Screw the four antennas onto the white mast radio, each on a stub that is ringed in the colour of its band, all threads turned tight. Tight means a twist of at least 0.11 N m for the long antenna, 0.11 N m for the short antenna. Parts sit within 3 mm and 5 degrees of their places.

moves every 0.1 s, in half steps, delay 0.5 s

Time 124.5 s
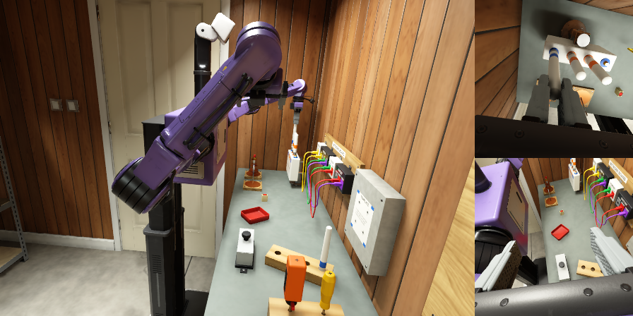C518 R512521417511549586599500487094e452558367 L589573651500600500493500400017e514543621

hold
L500500500500474500500
L500500500500430500500e500502500
L500498500500388500500
L500498500500366500500
L500498500500358500500
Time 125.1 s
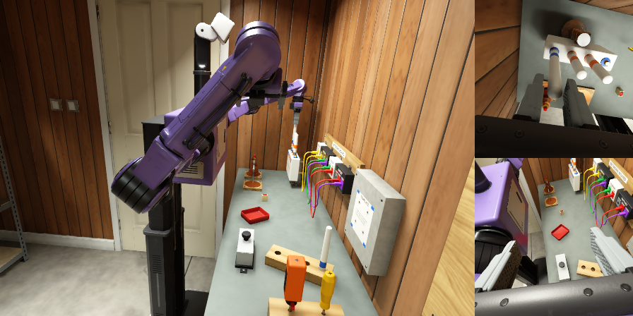C518 R511520417511549586599500487094e452558367 L588573651500600500493500400029e514543621

L499500498500356500500
L499500498500356500500
L500500500500356500500e496496499
L500500500499356498500
L500500500500356500500
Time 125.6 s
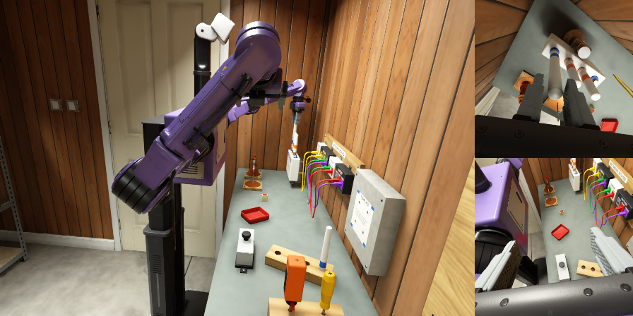C518 R511520417511549586599500487094e452558367 L589573651500600500543500410029e514543621

L500500500500356500500
L500498500500356500500
L500500500500356500500
L500500500497356499500e497492499
L500500500497356499500
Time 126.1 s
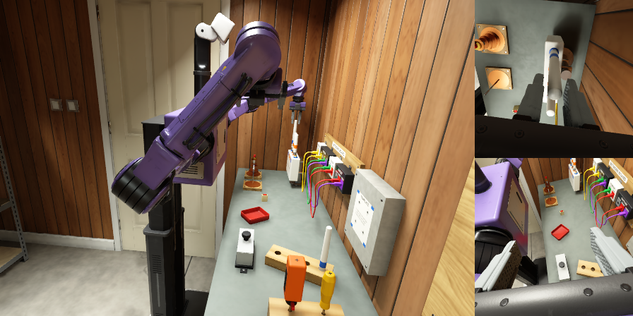C518 R511520417511549586599500487094e452558367 L589573651500600500600500492029e513541621

L500500500497354499500
L500500500500356500500
L500500500500356500500e499492498
L499498498500356500500
L499500498498356501500
